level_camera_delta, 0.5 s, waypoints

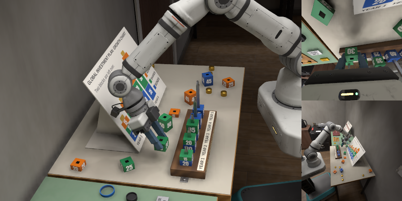R -35 781 981, 47 87 -17, 34 1 94, 35. Base. Camera 861, -5 54 84, 100 8 0

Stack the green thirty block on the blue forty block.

R591389604500491499465 B500500500
